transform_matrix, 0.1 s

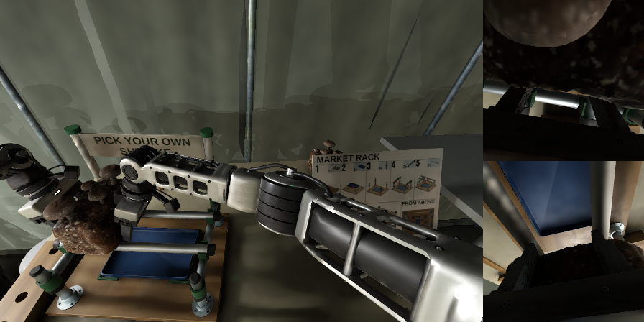R 502 175 169, 10 36 -93, -96 28 1, 70. L 536 298 167, -10 -36 -93, -96 28 0, 70. Base. Camera 125 -20 609, 78 -19 -60, -23 -97 0
right matrix: -0.260 -0.961 0.097 0.502 -0.891 0.277 0.358 0.175 -0.371 0.007 -0.929 0.169; gripper: 0.070
left matrix: -0.262 -0.959 -0.104 0.536 -0.890 0.282 -0.359 0.298 0.374 -0.002 -0.928 0.167; gripper: 0.070
base: 0.000 0.000 0.000

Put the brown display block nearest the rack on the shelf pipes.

right matrix: -0.261 -0.961 0.095 0.500 -0.895 0.277 0.350 0.169 -0.363 0.007 -0.932 0.174
left matrix: -0.265 -0.959 -0.096 0.538 -0.889 0.282 -0.361 0.304 0.373 -0.011 -0.928 0.172
